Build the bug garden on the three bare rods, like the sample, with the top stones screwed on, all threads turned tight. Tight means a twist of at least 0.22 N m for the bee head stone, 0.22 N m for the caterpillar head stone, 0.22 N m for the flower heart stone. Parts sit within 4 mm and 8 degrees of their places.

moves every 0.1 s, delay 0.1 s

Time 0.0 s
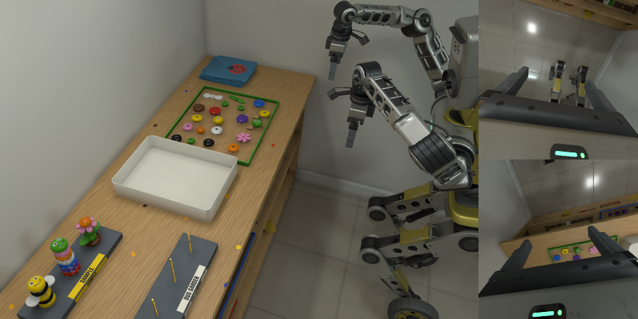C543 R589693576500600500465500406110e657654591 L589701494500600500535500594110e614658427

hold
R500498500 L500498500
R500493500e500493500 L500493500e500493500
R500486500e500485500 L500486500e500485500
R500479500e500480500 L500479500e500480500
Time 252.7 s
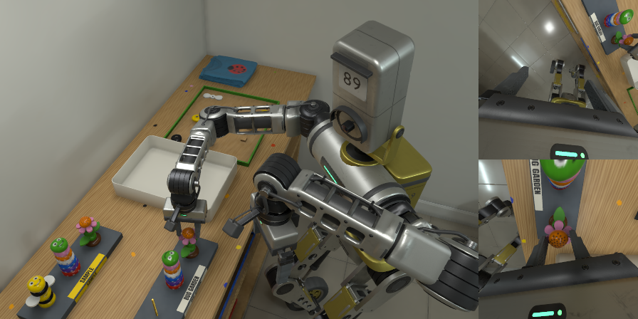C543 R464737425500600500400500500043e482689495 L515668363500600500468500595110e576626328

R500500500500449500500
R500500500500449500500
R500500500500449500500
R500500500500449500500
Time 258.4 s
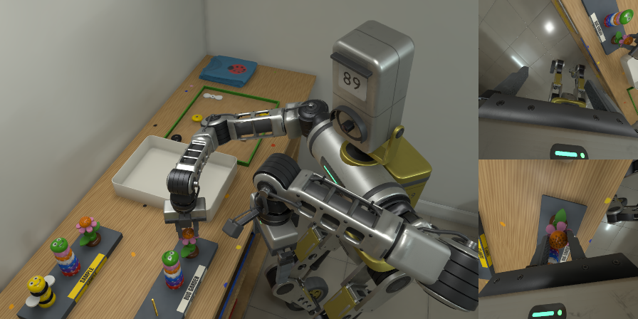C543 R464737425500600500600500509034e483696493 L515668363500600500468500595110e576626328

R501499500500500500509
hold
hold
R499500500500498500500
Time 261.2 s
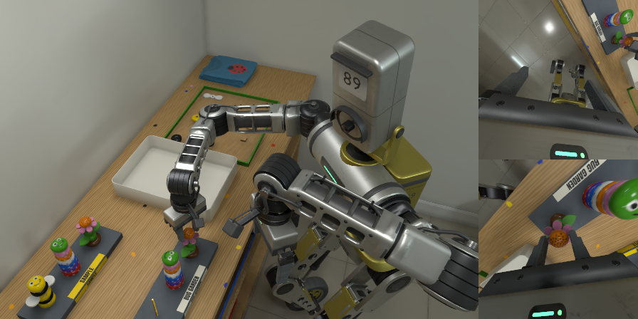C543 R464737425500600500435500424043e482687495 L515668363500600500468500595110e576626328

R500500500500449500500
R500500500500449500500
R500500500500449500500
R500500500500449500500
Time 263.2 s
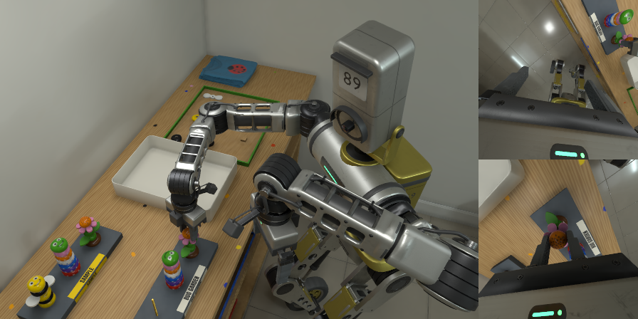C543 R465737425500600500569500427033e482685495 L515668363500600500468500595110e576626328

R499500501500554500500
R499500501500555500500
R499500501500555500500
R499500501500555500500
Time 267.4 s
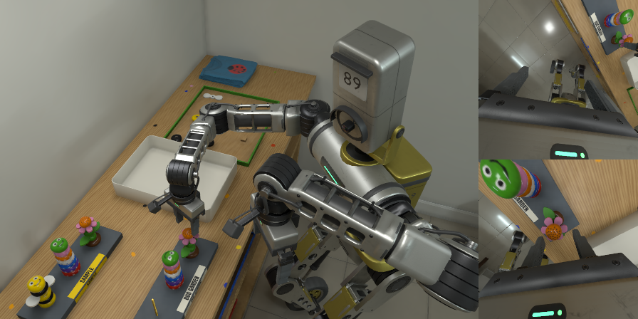C543 R463729429499600499427500569055e482687497 L515668363500600500468500595110e576626327

R489497548497507503500
R490504553497507503500
R492506554498507503500
R494506553498507503500
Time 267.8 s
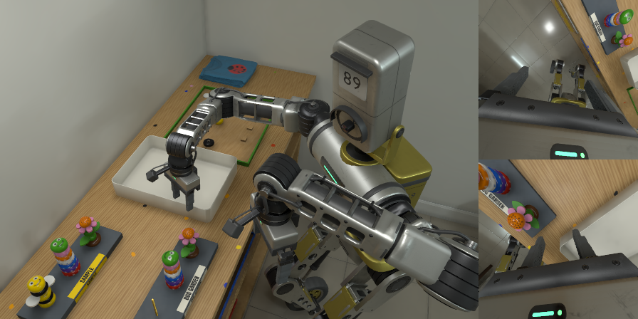C543 R459728450494600495435500576055e488686516 L515668363500600500468500595110e576626327

R496506553498507503500
R498507554498507503500
R500507554498507503500
R502506554498507503500
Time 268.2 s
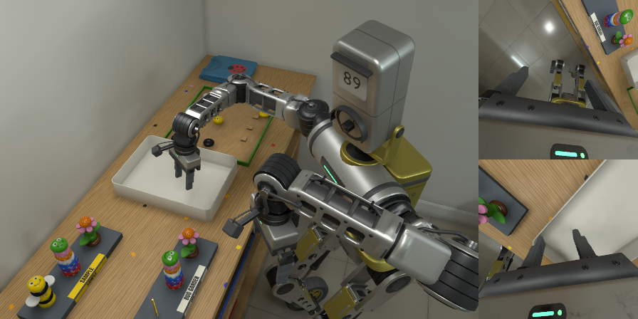C543 R457731474489599493443500582055e501685535 L515668363500600500468500595110e576626327

R504506554498507503500
R507506553498507504500
R509506553498506504500
R511506553498506503500
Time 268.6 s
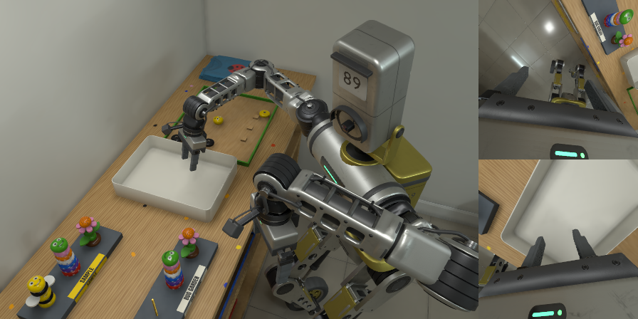C543 R459734498482598491452500588055e520681550 L515668363500600500468500595110e576626327

R512507552498507503500
R514506552499507503500e544485512
R517506552499507503500e544484508
R519506550499507504500e541484504
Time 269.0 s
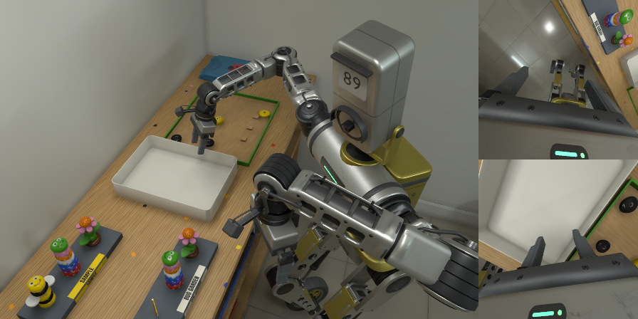C543 R465736521477597490461500592055e540673557 L515668363500600500468500595110e576626327

R521506550499506504500e539485501
R522506549499506504500e537488499
R524506548499507503500e536493498
R526506547499507503500
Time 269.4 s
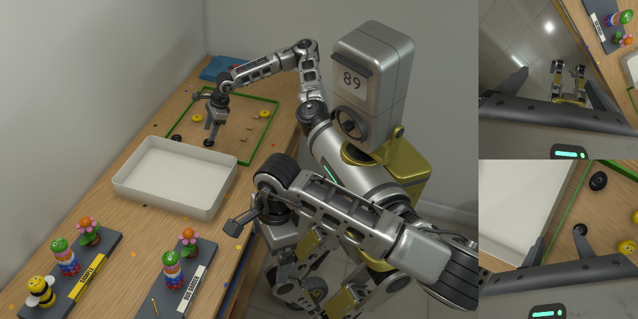C543 R475739543470595491471500596055e557666558 L515668363500600500468500595110e576626328

R528506546499507504500
R530506545499506504500
R532506544499506504500
R533506543500507504500e531508492
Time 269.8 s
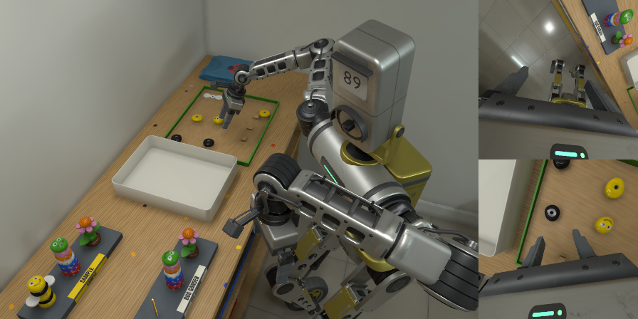C543 R487742563464593492480500598055e572665556 L515668363500600500468500595110e576626327

R535506541500507503500
R536507539500507503500
R537507539500507504500
R539507537500507504500
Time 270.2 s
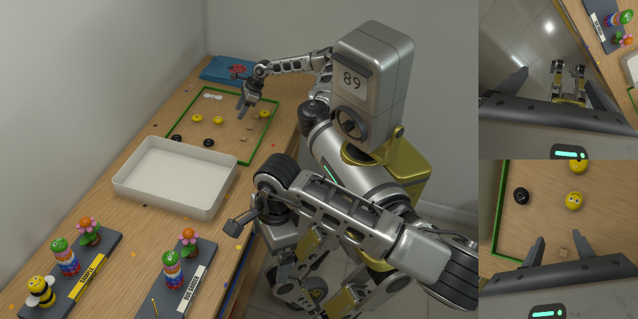C543 R503745581458591496491500600055e585669552 L515668363500600500468500595110e576626327

R541507535500507504500e522519490
R542508534500507504500e520521490
R540509532500506504500e515520490
R530514523500505502500e507514496
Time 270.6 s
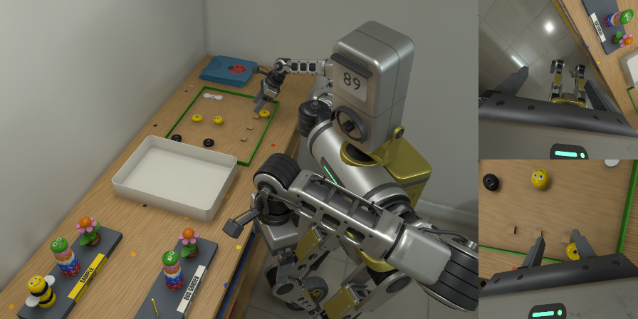C543 R521748596452588500501500600055e595676548 L515668363500600500468500595110e576626328

R518518514500503501500e500506500 Le500500500
R508515507e497499501
R503509502e497498502
R500505500e498496501
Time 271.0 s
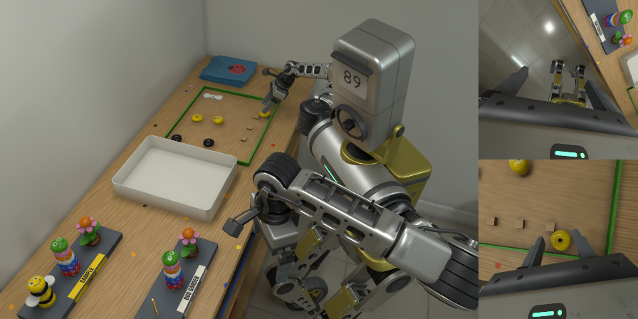C543 R528754602450587502505500600055e596680547 L515668363500600500468500595110e576625327

Re498494502
R500500500
hold
hold
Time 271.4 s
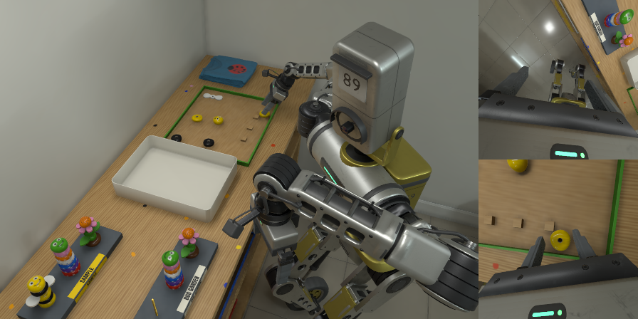C543 R528755602450587502505500600055e595679548 L515668363500600500468500595110e576627328

hold
R500505500
R500509500
R500513500
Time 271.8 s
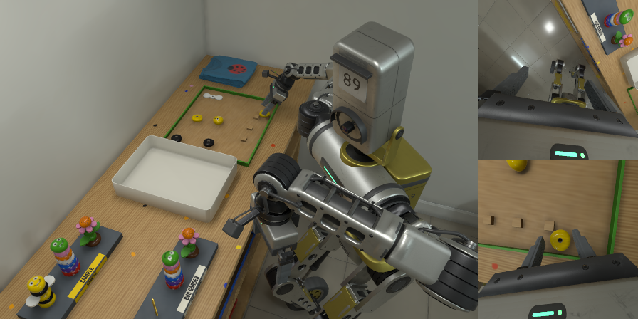C543 R528757602450587502505500600055e595679548 L515668363500600500468500595110e576626328

R499514500
R499511500
R500507501
R501504500
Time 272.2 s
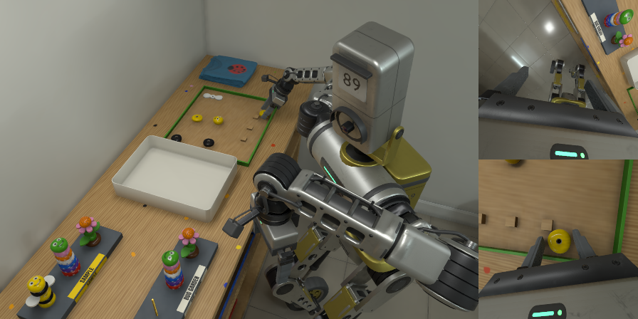C543 R528762602450587502505500600055e594682548 L515668363500600500468500595110e576626328

hold
hold
R500500500500501500492
hold
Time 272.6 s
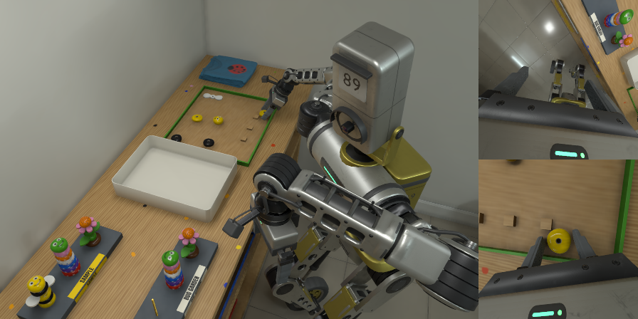C543 R528762602450587502505500600055e594683548 L515668363500600500468500595110e576626328

R500500500500500500492
R500500500500500500492
hold
hold
R500499500500500500492
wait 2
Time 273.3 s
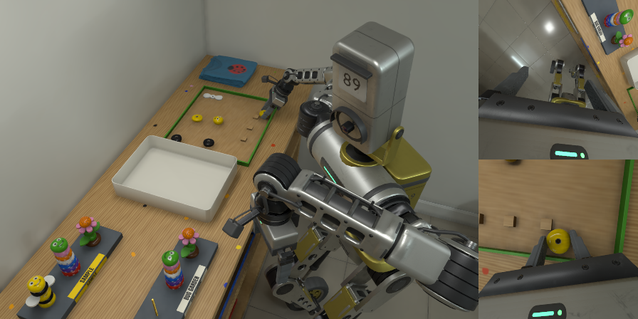C543 R528762602450587503506500600044e594683548 L515668363500600500468500595110e576626328

hold
R500493500
R498485500
R485480496
R468479491500501500500
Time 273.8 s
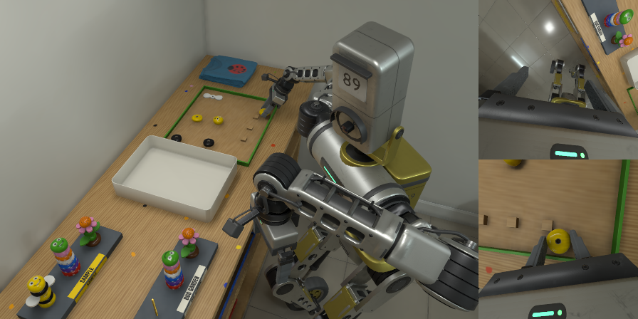C543 R527759602450587503506500600044e594681548 L515668363500600500468500595110e576626328

R456483487500502500500
R451487485
R449489483500502501500
R449490482500502500500e471485510
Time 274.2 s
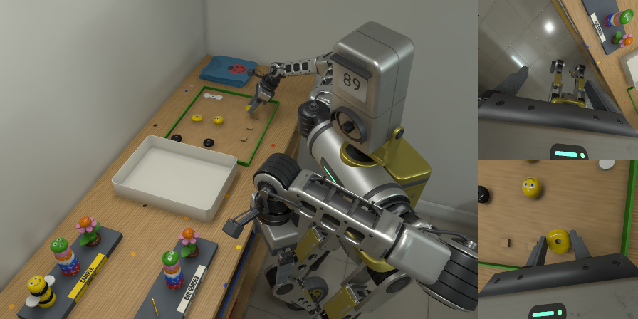C543 R510751597450587504508500600044e586672552 L515668363500600500468500595110e576626328

R450490479500502500500e469486509
R452491477500502501500e467484507
R454492474500502500500e466484505
R454491471500502500500e465486503
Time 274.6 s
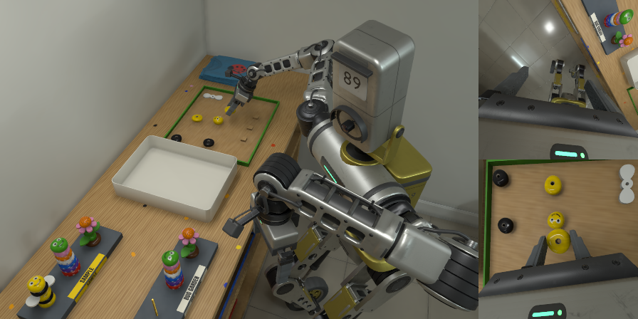C543 R488747588450587505511500599044e572665556 L515668363500600500468500595110e576626328

R456491469500503501500e467487501
R458491467e468491500
R459491465500502500500e470497500
R461492463500503500500e472502500
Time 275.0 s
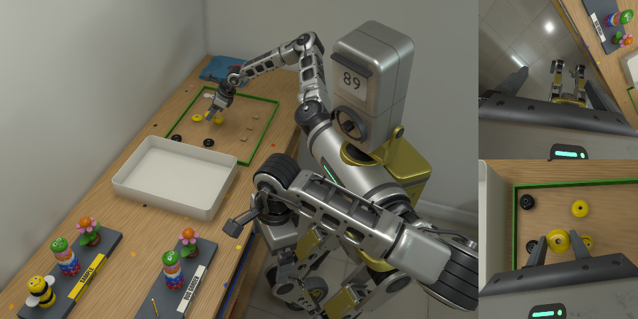C543 R469743574450586507514500599044e557660557 L515668363500600500468500595110e576626328

R463491461e473507500
R465491460499502500500e476515501
R467491459500503500500
R468491457500503501500
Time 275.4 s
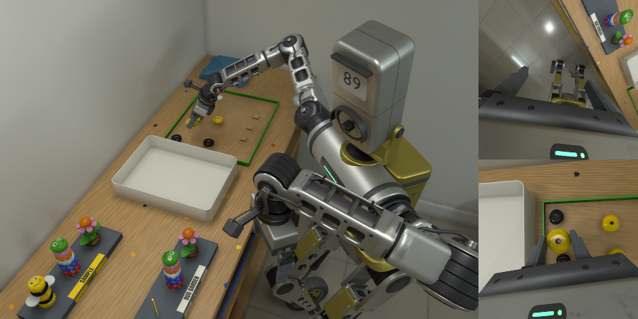C543 R452740557451587508517500599044e545663557 L515668363500600500468500595110e576626328

R471491455
R474491453500502500500
R476491452500502500500
R478491451500502500500
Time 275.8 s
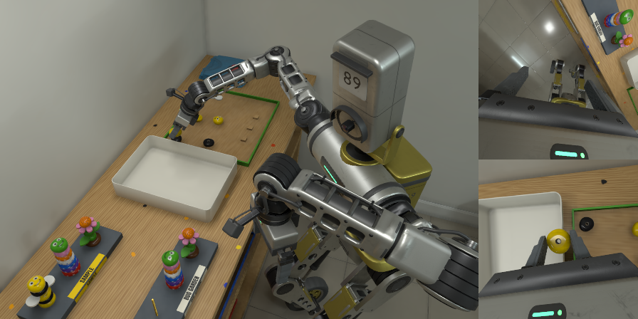C543 R439736537451587510520500598044e533673555 L515668363500600500468500595110e576626328

R480492450500502500500
R482492449500502501500
R485492449500502500500
R488491448500502500500
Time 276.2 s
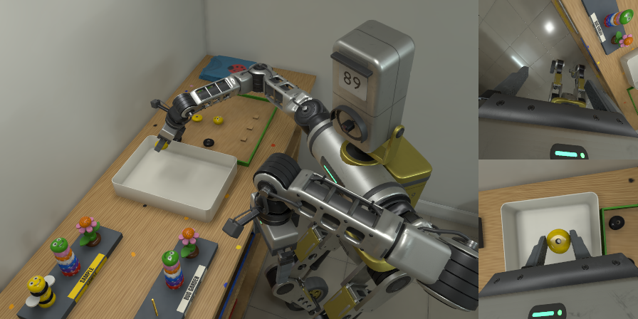C543 R431732515451586512524500597044e518685548 L515668363500600500468500595110e576626328

R491491447500502500500
R493492447500502500500
R496492447500502500500
R498491446e472504465
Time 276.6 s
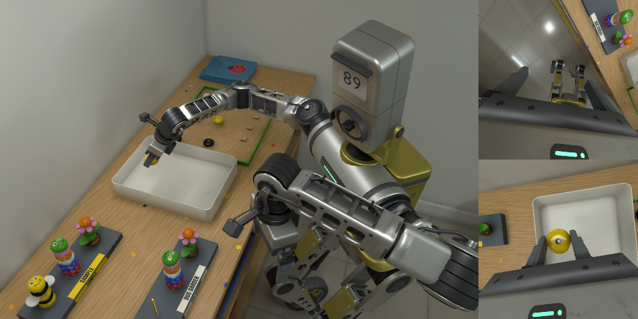C543 R426729492452587514527500596044e503694535 L515668363500600500468500595110e576626328

R501491446500502500500
R504491447499502500500
R507492447499502500500
R509492447500502500500
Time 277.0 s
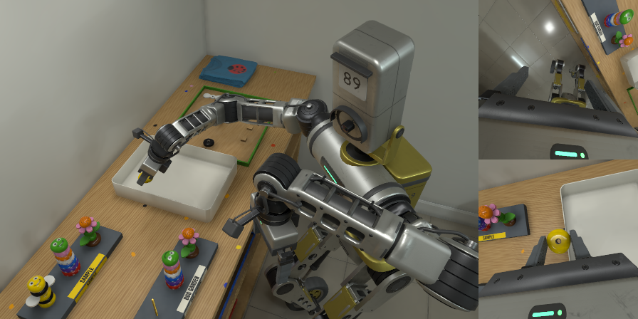C543 R427725468452587515530500596044e491695519 L515668363500600500468500595110e576626328

R512492447500502500500e483490460
R515492448500502500500e485479464
R518491450500502500500e487475463
R520492451500502500500e490477461
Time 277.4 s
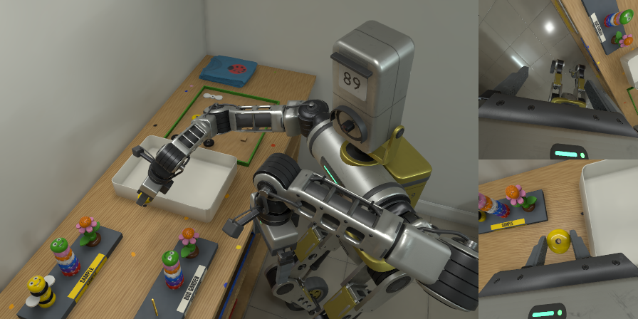C543 R432721445453587517533500594044e484691501 L515668363500600500468500595110e576626328

R520492453e494477464
R519493457499501500500e496478463
R515495468499502500500e499483474
R510497480e500487483
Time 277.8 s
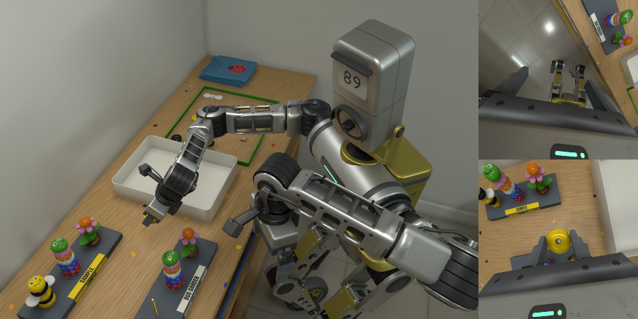C543 R440718425453586518535500594044e481681485 L515668363500600500468500595110e576626328

R504497491e499492492
Re500499498
hold
hold
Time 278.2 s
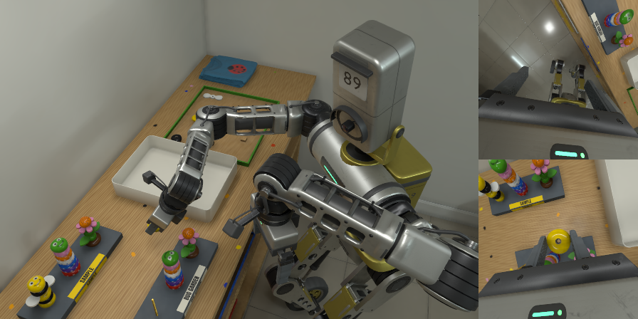C543 R443717419453587518536500593044e481678480 L515668363500600500468500595110e576626327

B500500501
B500500510
B500500525
R501500498 L501500499 B500500542
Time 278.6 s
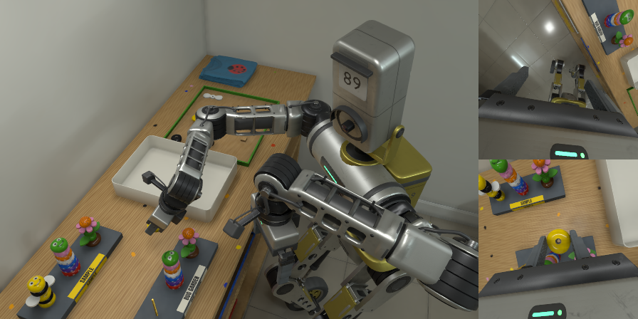C543 R443717418453587517535500594044e480678479 L516668363500600500467500594110e578626327

B500500555
L501500499 B500500562
B500500563
B500500559
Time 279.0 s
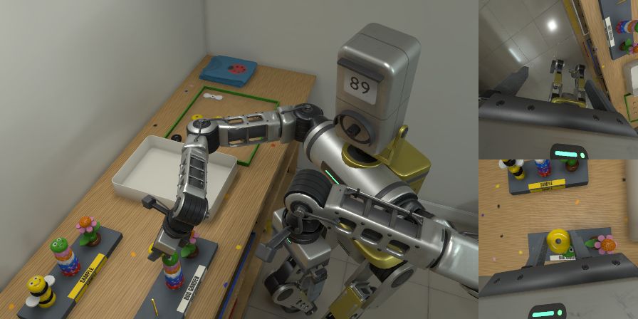C543 R448717396451587510520500598044e475678462 L528668352500600500453500588110e595626327

B500500548
B500500533
B500500515
R499500502 L498500501
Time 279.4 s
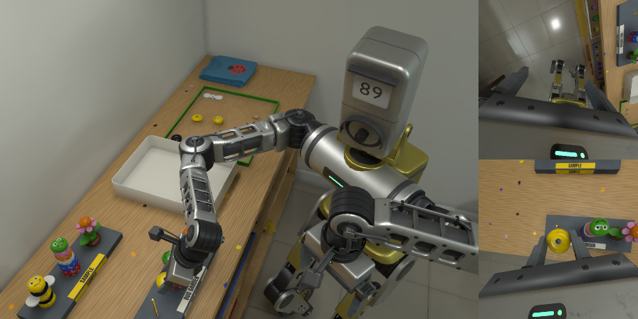C543 R455717376450587503506500600044e472678445 L541668345500600500440500580110e611626330

hold
hold
hold
R499505500
